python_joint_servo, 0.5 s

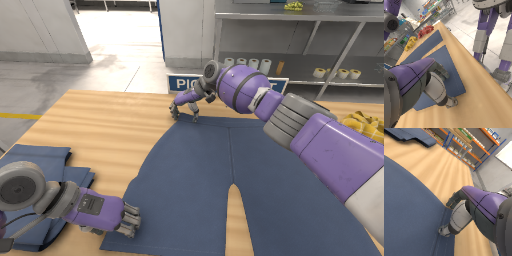R joints 91 24 -56 41 86 -60 -53, 674 -171 820, 0 0 -100, 57 82 0, 61, tips 15 9 124, 21 85 126, 4 85 125, -12 85 122. L joints 64 50 -54 117 88 -75 -58, 352 102 820, 0 0 -100, 34 94 0, 60, tips 15 -10 125, 21 -84 126, 4 -85 125, -12 -85 122. Torso joints 408. Base. Head -19 45. Camera 171 -26 1290, 67 -23 -71, -33 -95 0
right.servo_j([1.595, 0.415, -0.970, 0.714, 1.508, -1.056, -0.928])
right.gripper.move(0.061)
right.move_thumb(0.015, 0.009, 0.124)
right.move_index(0.021, 0.085, 0.126)
right.move_middle(0.004, 0.085, 0.125)
right.move_ring(-0.012, 0.085, 0.122)
left.servo_j([1.117, 0.868, -0.941, 2.034, 1.544, -1.304, -1.018])
left.gripper.move(0.060)
left.move_thumb(0.015, -0.010, 0.125)
left.move_index(0.021, -0.084, 0.126)
left.move_middle(0.004, -0.085, 0.125)
left.move_ring(-0.012, -0.085, 0.122)
torso.move(0.408)
base.move(0.000, 0.000, 0.000)
head.move(-0.332, 0.787)

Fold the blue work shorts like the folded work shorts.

right.servo_j([1.592, 0.403, -0.966, 0.688, 1.511, -1.049, -0.949])
left.servo_j([1.110, 0.863, -0.946, 2.022, 1.537, -1.298, -1.029])
left.move_index(0.021, -0.085, 0.126)
